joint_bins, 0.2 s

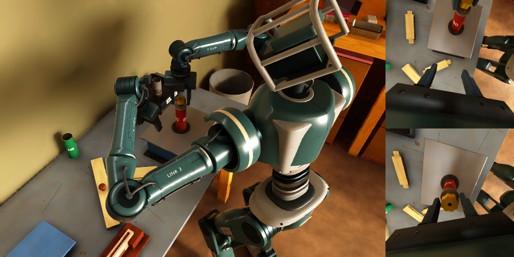R joints 104 -13 -87 72 -77 93 -56, 380 156 244, 0 1 -100, -62 -79 0, 47. L joints 84 97 -58 129 -62 92 -28, 302 329 281, 15 -31 -94, -90 -43 0, 60. Torso joints 382. Base. Camera -364 644 991, 57 -42 -71, -58 -82 2

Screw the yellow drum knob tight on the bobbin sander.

124 128 132 127 123 132 46 108 128 128 128 128 128 128 128 138 128 128 128 128
